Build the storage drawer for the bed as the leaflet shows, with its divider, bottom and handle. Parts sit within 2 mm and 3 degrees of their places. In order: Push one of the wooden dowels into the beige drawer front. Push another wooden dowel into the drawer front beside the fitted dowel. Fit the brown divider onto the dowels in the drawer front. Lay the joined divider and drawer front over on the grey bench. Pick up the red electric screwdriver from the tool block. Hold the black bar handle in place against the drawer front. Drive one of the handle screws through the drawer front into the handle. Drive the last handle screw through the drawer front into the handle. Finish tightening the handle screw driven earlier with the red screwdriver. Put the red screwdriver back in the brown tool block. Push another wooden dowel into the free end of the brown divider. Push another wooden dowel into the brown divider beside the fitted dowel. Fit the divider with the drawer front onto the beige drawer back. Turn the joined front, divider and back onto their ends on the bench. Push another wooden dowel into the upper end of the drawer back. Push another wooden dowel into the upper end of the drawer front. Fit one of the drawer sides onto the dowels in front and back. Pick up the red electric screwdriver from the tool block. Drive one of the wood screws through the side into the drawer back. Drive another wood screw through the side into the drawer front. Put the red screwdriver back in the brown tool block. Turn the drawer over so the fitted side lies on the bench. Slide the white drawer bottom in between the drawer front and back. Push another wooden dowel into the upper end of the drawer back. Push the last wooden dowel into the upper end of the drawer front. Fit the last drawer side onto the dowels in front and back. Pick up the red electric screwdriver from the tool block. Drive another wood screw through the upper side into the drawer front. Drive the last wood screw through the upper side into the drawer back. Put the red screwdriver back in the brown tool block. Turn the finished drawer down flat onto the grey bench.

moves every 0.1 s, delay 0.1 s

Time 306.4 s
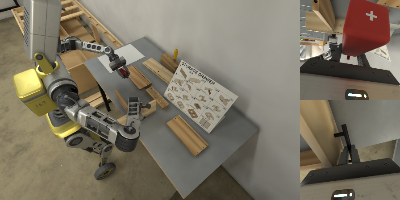C553 R477737384500600500555500417011e477652318 L458702457563534430577482561042e353680513

L490480496507491474500e470508497
L488482487507492476500e474507496
L488485482508492479500e482503497
L490490481506493484500e492495502
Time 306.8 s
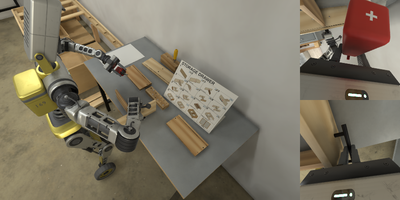C553 R477737384500600500555500417011e477652318 L453695453580515442557451566042e342682512

L492493482504495489500
L493495483504497492500
L492497483504496494500
L491502478505495495500
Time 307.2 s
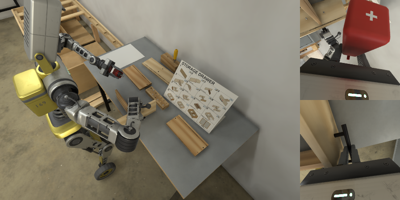C553 R477737384500600500555500417011e477652318 L450693445585507448545440566042e347672517

L490507471507494496500
L489514465509494499500
L488523462511494503500
L488533462513495508500
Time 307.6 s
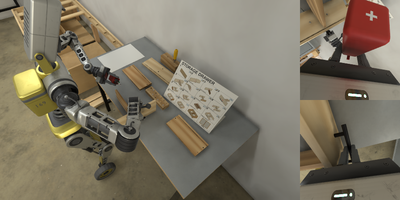C553 R477737384500600500555500417011e477652318 L445699431590512457539432562042e361673515

L491544468515496513500
L494551474516498516500
L497554480514500517500
L499551484512501515500e532509478
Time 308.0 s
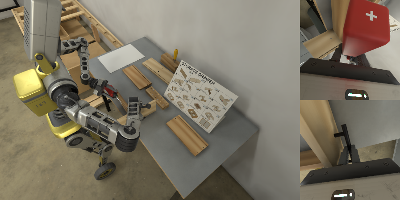C553 R477737384500600500555500417011e477652318 L442719419585539465552430548042e379680506

L502543486508501511500e526509479
L504533487505501507500e518511481
L506523488e511512484
L506515490501500501500e507510488
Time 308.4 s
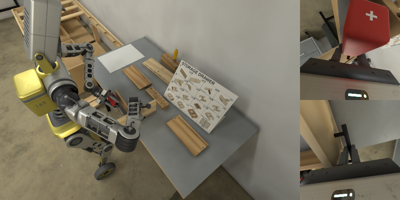C553 R477737384500600500555500417011e477652318 L444735414580551468560432542042e387685498

L504509493e504507491
L502505496e502504495
L501502499e501501498
Le501500499
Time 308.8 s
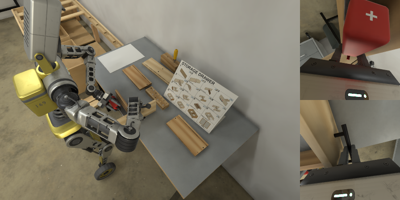C553 R477737384500600500555500417011e477652318 L445738411580551468560432542042e388687496

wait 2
L501499499
L501499498
L502499496
R500501500501500500500 L503499495
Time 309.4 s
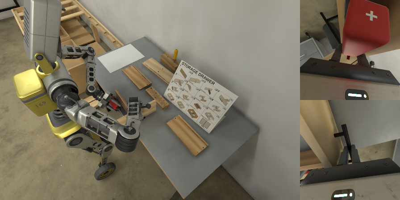C553 R477737384500600500555500417011e477652318 L446738411580551468560432542042e389687495

L503499496
R499500500500501500500 L502500497
R499500500500501500500 L502500498
L501499497
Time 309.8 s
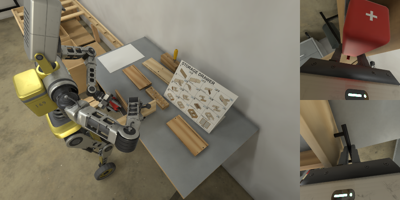C553 R478737384500600500555500416011e477652318 L446738410580551468560432542042e390687494

L501499497
R499501501
R499501502501502501500
R498501503501503501500 L502499497
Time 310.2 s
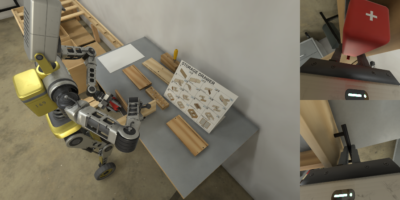C553 R477737384500600500554500416011e477652318 L447738409580551469560432542042e390687494

R498501503502503501500 L502499496500501499500
R497501504502504501500 L502499496
R496500505503504501500 L503499494
R496500506503505502500 L504499493499502500500
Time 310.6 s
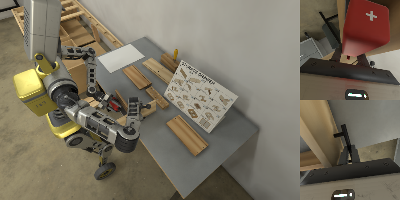C553 R477737384500600500553500415011e477652318 L447738409580551469560432542042e390688494

hold
L504498492
hold
hold
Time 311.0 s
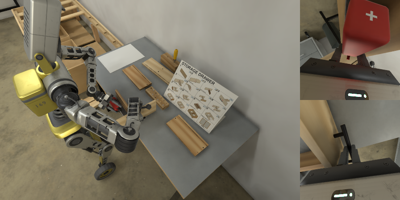C553 R477737384499600501552501414011e477652318 L447738409580551468560432543042e390688494

hold
hold
hold
hold
